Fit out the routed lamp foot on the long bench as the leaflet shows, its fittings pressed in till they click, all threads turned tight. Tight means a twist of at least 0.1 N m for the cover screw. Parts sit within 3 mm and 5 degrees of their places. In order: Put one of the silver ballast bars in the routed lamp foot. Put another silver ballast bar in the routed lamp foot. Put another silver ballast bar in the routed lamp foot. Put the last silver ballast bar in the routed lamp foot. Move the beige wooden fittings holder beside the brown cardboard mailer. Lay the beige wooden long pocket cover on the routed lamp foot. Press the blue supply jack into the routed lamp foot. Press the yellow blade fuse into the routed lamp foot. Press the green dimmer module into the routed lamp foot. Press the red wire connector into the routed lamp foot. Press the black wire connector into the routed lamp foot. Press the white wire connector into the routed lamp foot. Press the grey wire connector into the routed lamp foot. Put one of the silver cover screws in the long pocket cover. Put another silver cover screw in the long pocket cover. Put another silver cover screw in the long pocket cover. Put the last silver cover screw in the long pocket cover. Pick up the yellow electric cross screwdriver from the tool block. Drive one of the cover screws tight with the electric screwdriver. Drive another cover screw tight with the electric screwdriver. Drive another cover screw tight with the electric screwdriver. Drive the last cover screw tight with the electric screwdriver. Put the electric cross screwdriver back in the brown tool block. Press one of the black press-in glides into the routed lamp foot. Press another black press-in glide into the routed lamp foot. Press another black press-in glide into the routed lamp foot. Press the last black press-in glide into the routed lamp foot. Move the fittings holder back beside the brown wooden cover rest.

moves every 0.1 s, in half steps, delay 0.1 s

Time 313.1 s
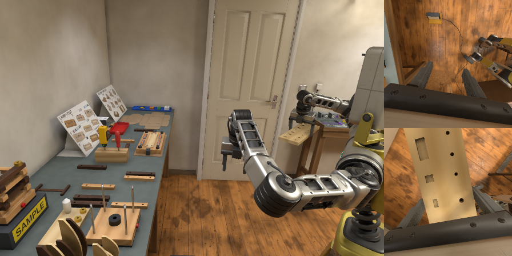C521 R655613549520596522574500433100e713576549 L546613440503599515598500481064e554583365

L497502502 B506500506
B514500514
B523501523
B531501531
R496500500 L497502499 B538501538
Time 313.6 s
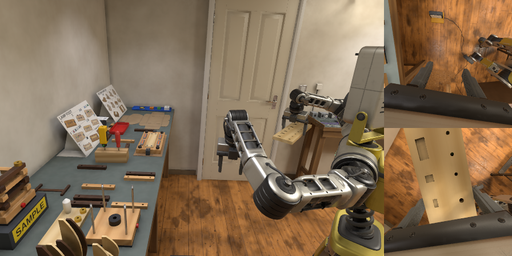C521 R644613553519596523578500437100e704576554 L539613438502599515599500486064e553583364

B544502545
B550503551
B556503556
B561503561
R497498499 B565504565
